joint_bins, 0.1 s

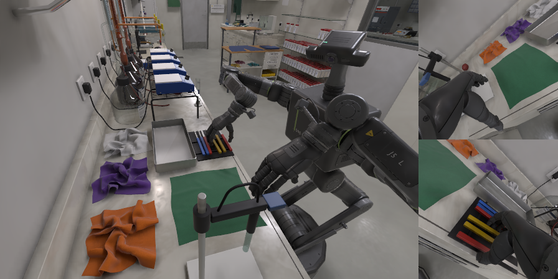R joints 108 46 -90 134 -116 89 -93, 421 -129 25, 0 0 -100, 100 1 0, 72, tips 15 4 124, 21 90 125, 4 90 125, -12 91 122, -28 92 108. L joints 116 67 -69 124 86 -97 55, 416 271 170, 0 0 -100, -100 0 0, 96, tips 15 12 123, 21 -106 124, 4 -106 125, -13 -107 122, -28 -104 102. Torso joints 208. Base. Camera 675 561 547, -23 -79 -57, -96 26 2

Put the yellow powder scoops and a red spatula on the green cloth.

128 128 128 128 128 128 128 187 128 130 128 128 127 128 128 127 128 128 127 128 128 128 129 128 128 128 128 128 128 128 255 128 128 128 128 128 128 128 128 128 128 128 128 128 128 128 128 128 128 128
